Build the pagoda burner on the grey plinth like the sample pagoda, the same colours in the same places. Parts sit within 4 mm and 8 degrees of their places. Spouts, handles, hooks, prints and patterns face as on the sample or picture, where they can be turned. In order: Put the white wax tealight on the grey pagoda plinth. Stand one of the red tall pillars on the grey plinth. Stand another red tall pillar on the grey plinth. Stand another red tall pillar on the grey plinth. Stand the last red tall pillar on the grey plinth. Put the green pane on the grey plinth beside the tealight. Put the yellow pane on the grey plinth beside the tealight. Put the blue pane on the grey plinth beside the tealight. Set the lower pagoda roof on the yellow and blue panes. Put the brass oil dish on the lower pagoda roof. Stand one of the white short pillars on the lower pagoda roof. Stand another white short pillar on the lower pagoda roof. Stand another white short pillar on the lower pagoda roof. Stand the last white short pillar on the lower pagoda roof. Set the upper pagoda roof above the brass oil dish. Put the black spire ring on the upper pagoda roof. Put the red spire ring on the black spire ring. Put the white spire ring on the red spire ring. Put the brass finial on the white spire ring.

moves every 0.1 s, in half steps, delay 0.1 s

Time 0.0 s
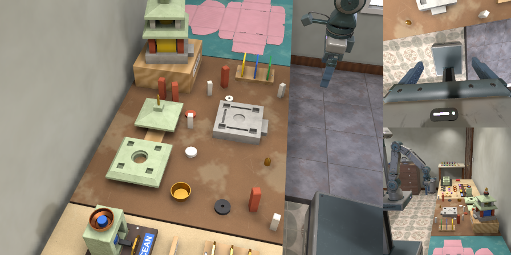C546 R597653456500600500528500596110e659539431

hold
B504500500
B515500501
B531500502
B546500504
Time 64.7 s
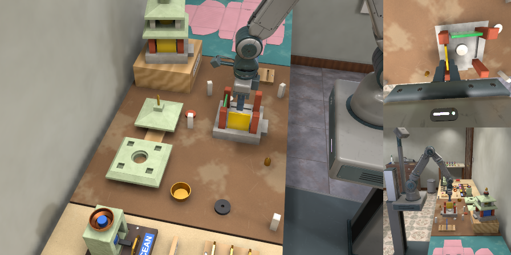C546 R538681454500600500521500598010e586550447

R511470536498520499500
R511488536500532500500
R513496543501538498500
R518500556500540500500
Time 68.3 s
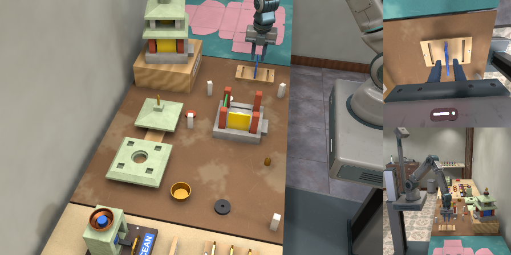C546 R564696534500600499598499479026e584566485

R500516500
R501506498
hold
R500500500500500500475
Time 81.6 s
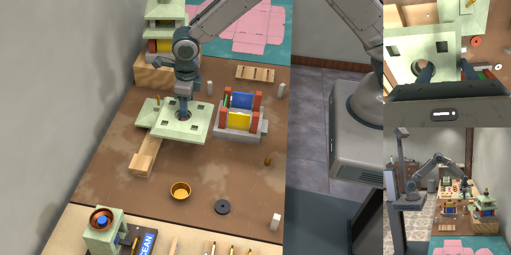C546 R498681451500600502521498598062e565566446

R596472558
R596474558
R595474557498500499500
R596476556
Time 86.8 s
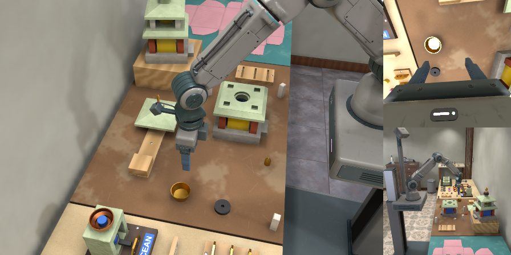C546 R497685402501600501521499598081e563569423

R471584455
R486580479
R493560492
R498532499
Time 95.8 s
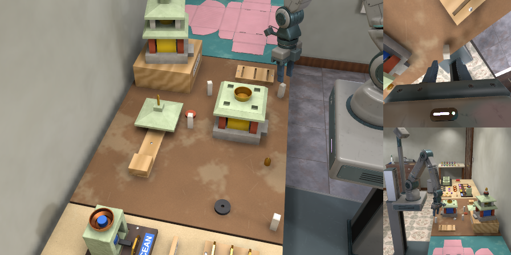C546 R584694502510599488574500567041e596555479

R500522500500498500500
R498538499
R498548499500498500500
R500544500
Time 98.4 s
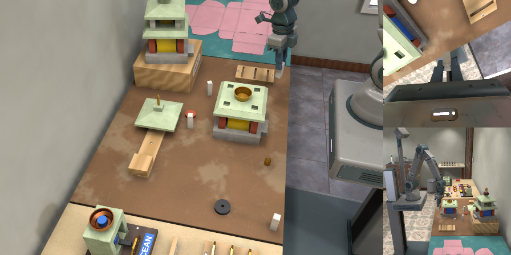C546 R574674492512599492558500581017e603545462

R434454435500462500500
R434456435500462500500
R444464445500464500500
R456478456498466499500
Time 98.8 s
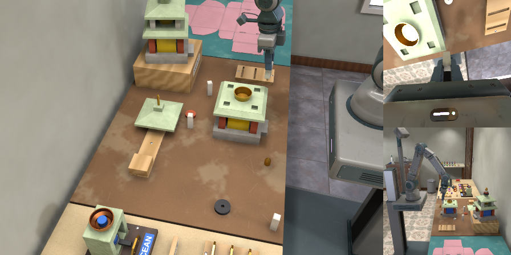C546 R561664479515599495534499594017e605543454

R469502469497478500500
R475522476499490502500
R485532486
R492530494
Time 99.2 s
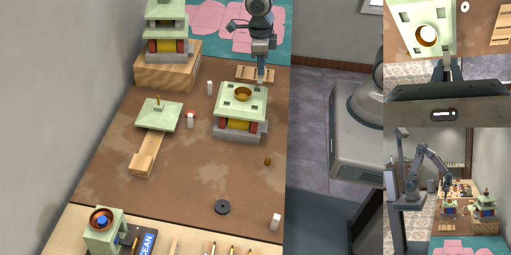C546 R555666474515599497521500598017e602543452

R498518499
hold
hold
hold
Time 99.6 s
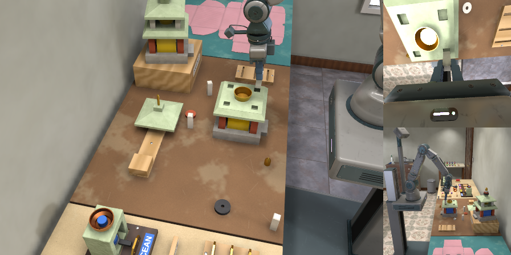C546 R554669473515599497521500598017e599545454

hold
R500502500
R500508500
R500512500
R499512502
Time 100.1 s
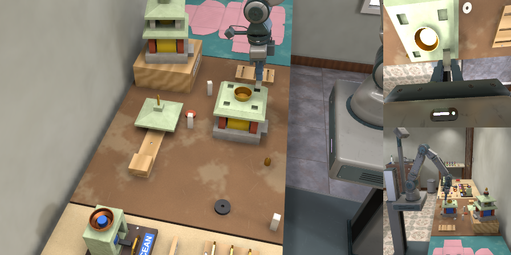C546 R554670473515599497521500598017e598545454

R500510500
R500510500
R500512500
R500512500
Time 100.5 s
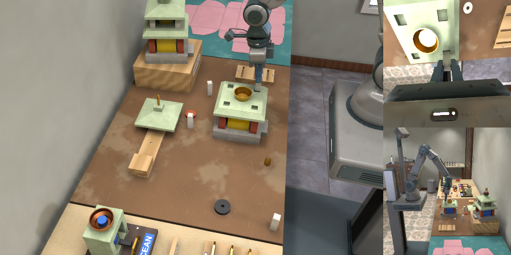C546 R554672473515599497521500598017e597546454

R500512500
R500510500
R500508500
hold
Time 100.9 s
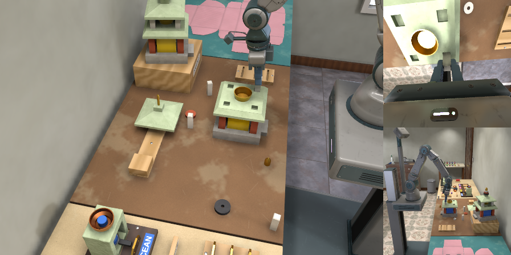C546 R554674473515599497521500598017e595547455

hold
R500500500
hold
R500500500500500500515
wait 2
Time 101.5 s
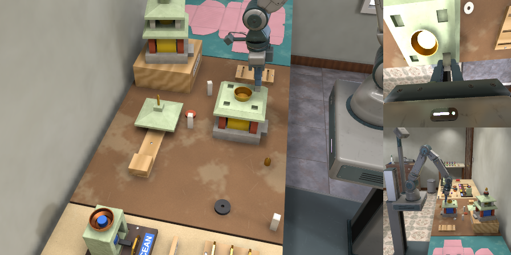C546 R554675473515599497521500598019e595547455

hold
R500498500
R500488500
R499472502
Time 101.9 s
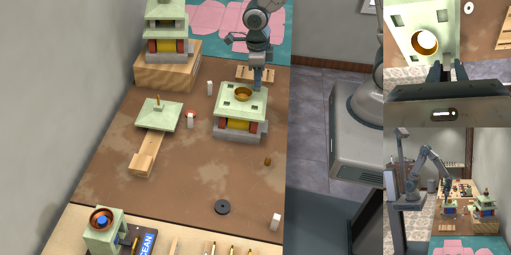C546 R554674473515599497521500598032e595547455

R491456508
R483450515500498500508
R472470527500492503500
R461496535501486506500
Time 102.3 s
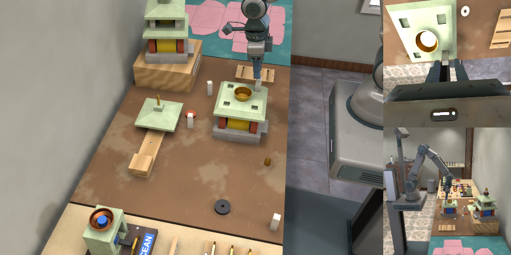C546 R552666475515599497520500598040e599545454

R444520550500480507500
R427532563500476507500
R418540571500474510500
R416542574502474511500
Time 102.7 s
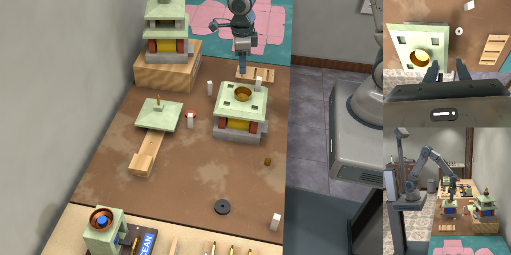C546 R540670486510599499506501600040e592549460

R417542573502474511500
R421542568500476510500
R435542556500478510500
R453542542501482508500
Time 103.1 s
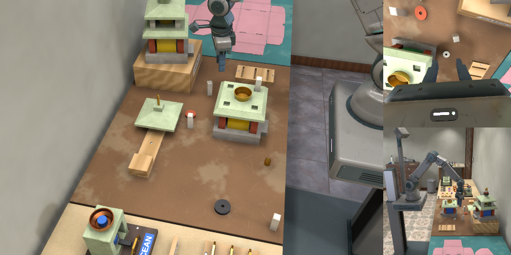C546 R523679500504600500488501599040e581560471

R468554529501490506500
R475566519500496503500
R486560512
R495542504
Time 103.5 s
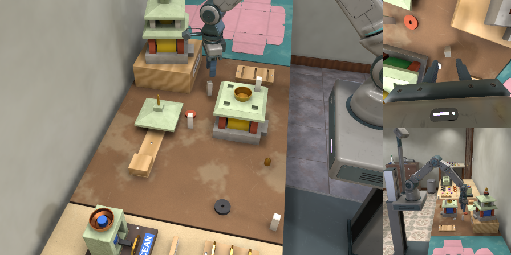C546 R517690506501600500482500598040e574570478

R500520500
hold
hold
hold
R503510500500502500500
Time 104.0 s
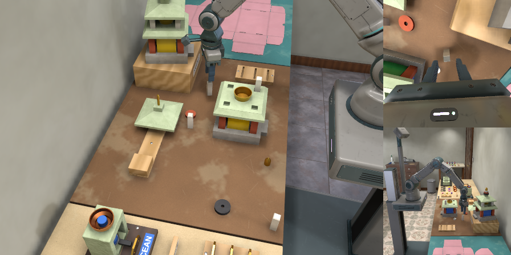C546 R517694506500600500482500598040e572573479

R503522500
R501540498500502500500
R500548500500502500500
R500544500
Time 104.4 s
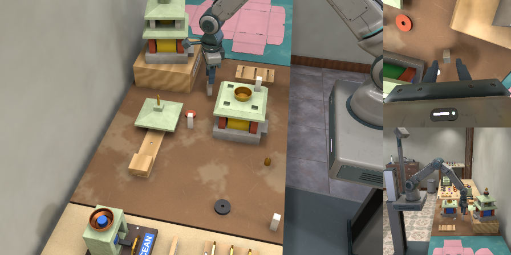C546 R517698506500600500483500599040e570575480

R499532502
R500516500
hold
hold
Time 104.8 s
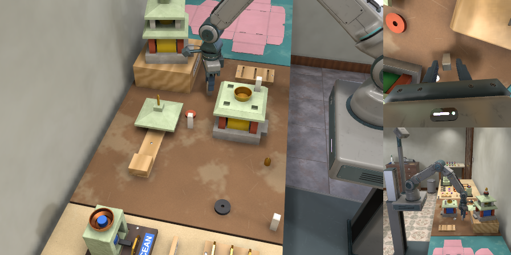C546 R517705506501600500483500599040e567580481

R500500500500500500469
R500500500
hold
hold
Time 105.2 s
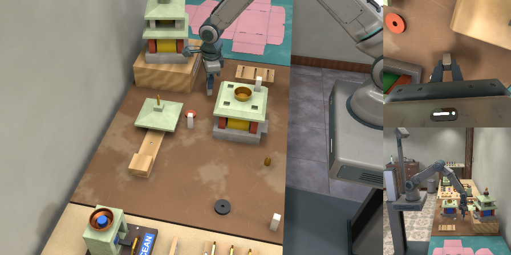C546 R517705506500600500483500599017e567580481

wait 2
R500488500
R500472500
R500446500
R502424501
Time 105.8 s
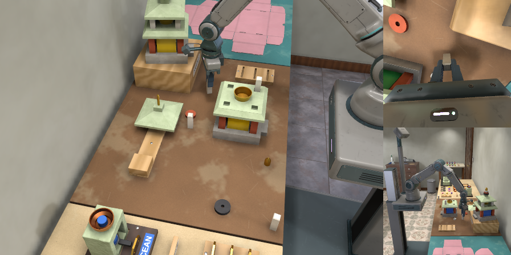C546 R517702506500600500483500599017e568578481

R501404498
R502396497
R506400489
R510412480500502500500
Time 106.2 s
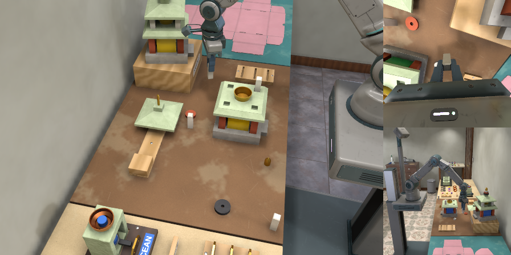C546 R517683506500600500483500599017e575568477

R518432466500510500500
R525448454500520500500
R536462437498530499500
R545470421498534499500
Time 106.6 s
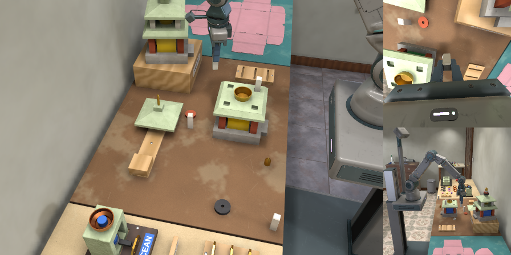C546 R521669499500600501493499600017e583558470

R549478416500534500500
R544484423501530498500
R533496440498524499500
R523508460498518499500
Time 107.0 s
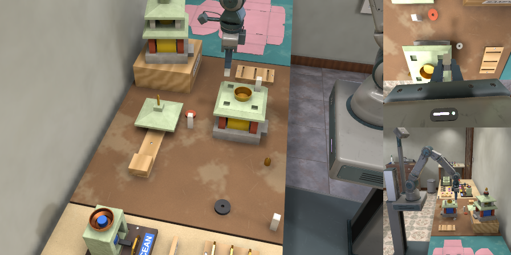C546 R530665482500600501515499599017e591550459

R514520478
R506522489
R502516497
R500506500
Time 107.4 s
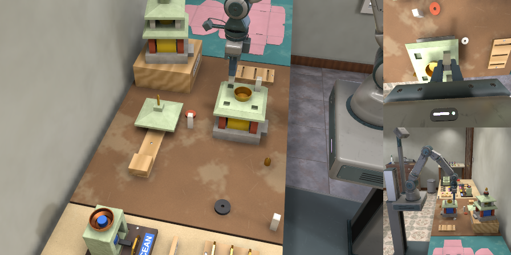C546 R533669478501600500521500598017e591549456

hold
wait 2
R500502500
R500506500
R500510500502500501500
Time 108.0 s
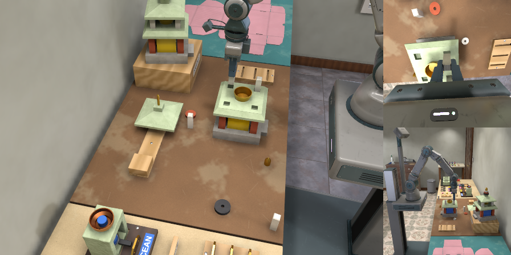C546 R533669478501600500521500598017e591549456

R500512500
R500512500
R500512500
R500512500
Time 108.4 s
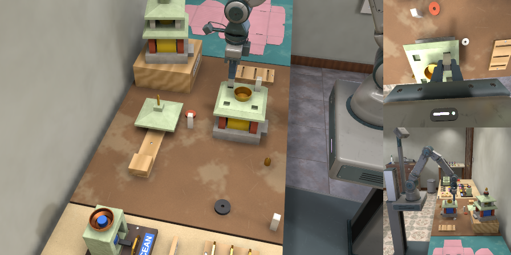C546 R533672478500600501521499598017e589550457

R500510500
R500510500
R500512500
R500510500
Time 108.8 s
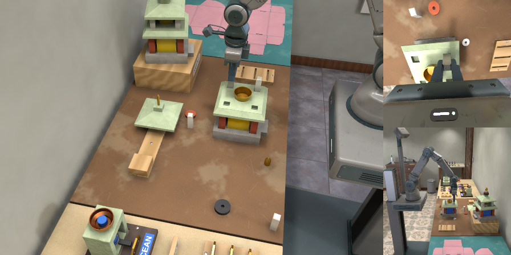C546 R533674478500600501521499598017e588551457

hold
hold
R500500500500500500515
hold
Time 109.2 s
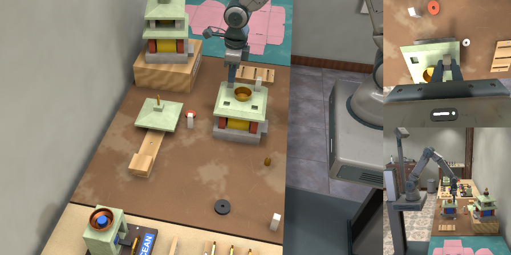C546 R533675478500600501521499598017e587551457

hold
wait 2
R500490500
R500476500
R494454498
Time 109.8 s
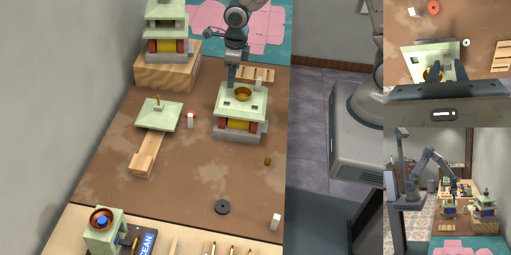C546 R533675478500600501521499598032e588551457

R486442495500500500508
R468460486500498500500
R450490477500496500500
R430524469498494499500
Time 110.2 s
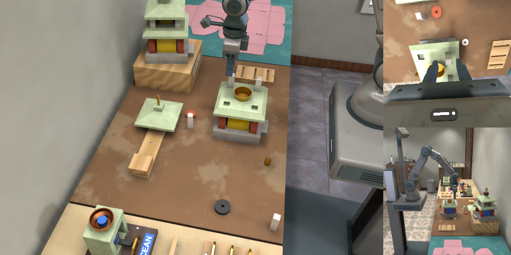C546 R530665477500600501521499598040e591548455

R419544464500494500500
R415554460500494500500
R415556460500494500500
R421560465500494500500
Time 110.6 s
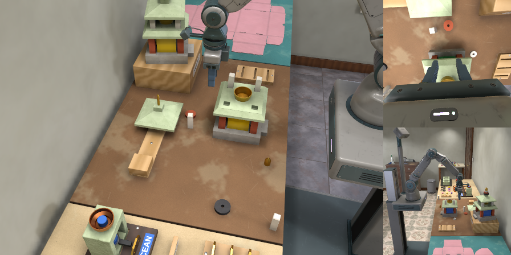C546 R514672470501600501517499599040e578556455

R433566472499494502500
R453570479
R473568487
R489554494502500501500
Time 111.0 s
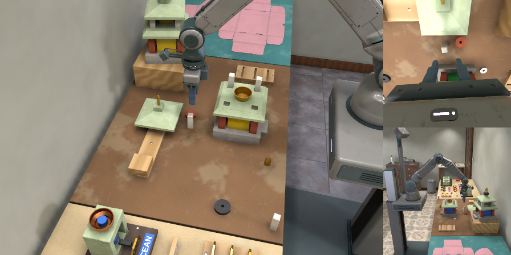C546 R500686464501600500513500599040e565568454

R496536499
R500516500
R500506500
hold
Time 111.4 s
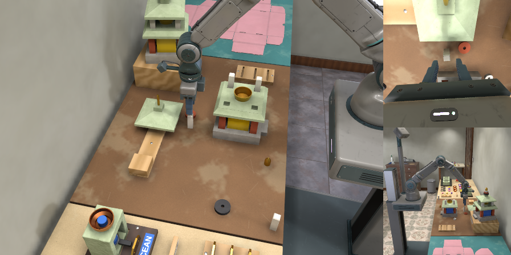C546 R499694463500600500513499599040e560574454

hold
R500510500500498500500
R500522500500496500500
R500540500
R498548499500498500500
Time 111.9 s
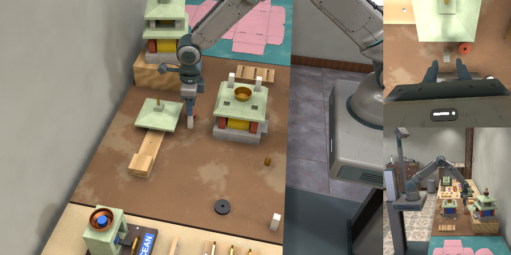C546 R499696463500600500512499599040e559575454

R500544500
R500532500
R500516500
hold
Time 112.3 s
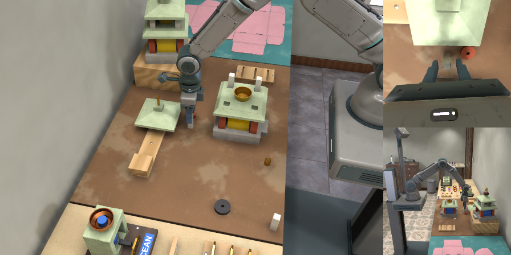C546 R498704463500600500511500599040e556580455

R500500500
R502500501500500500469
hold
hold
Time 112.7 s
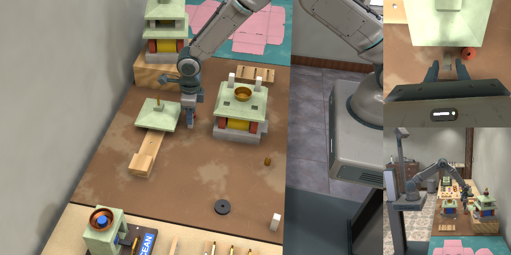C546 R499705463500600500511500599022e555580455

hold
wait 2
R500486500
R500466500
R500434500
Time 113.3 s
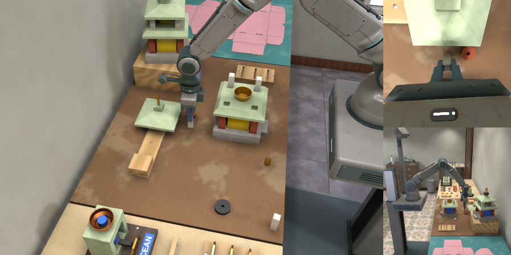C546 R498704463500600500511500599017e556580455

R501410498
R504390498
R511384498
R535388494500504500500
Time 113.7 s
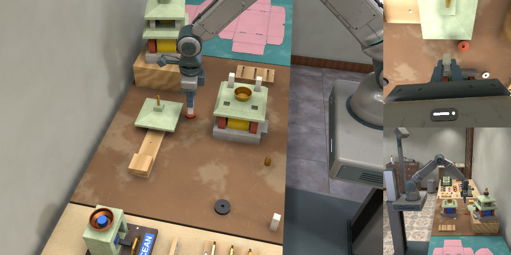C546 R499685463500600501511499599017e563570454

R561404489498506499500
R590430481498510499500
R604456479500512500500
R600480478500512500500
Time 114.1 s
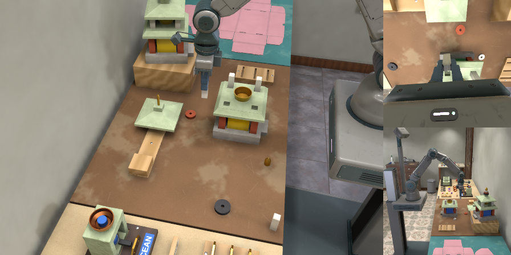C546 R513668460500600500516500599017e578556451

R583494483500510497500
R550512490
R524524495
R507522498500500500500
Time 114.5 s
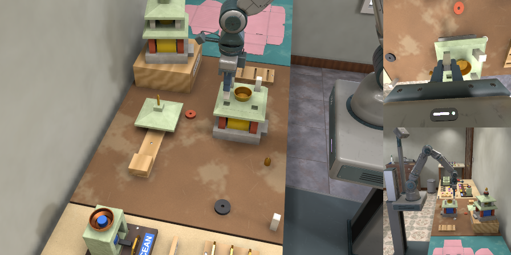C546 R527667457501600500521500598017e590548447

hold
hold
hold
hold
R500502500
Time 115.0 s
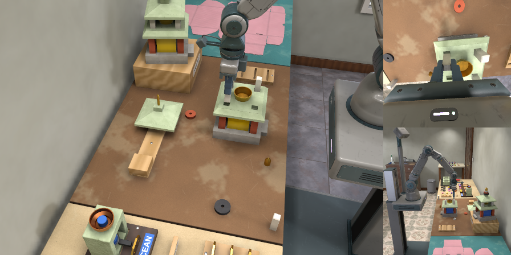C546 R528669457500600500521500598017e588549447

R500506500
R499510502
R499512502
R500512500
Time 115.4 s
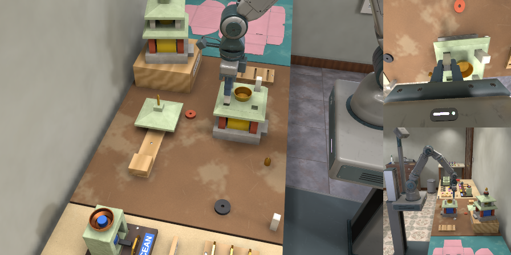C546 R528671457500600500521500598017e588549448

R500512500
R500510500
R500510500
R500510500
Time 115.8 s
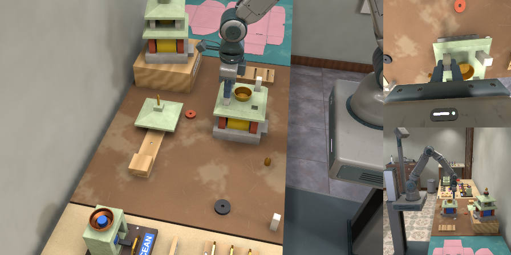C546 R527673457500600500521500598017e586550448

R500512500
R500510500
hold
hold
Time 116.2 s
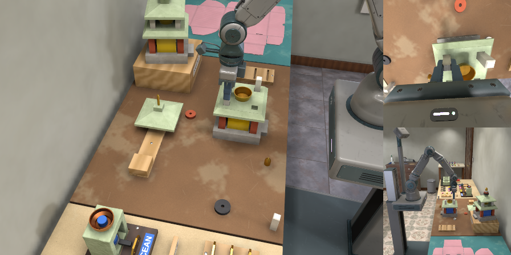C546 R527675457500600500521500598017e585551448

R500502500500500500515
hold
hold
hold
R502496501
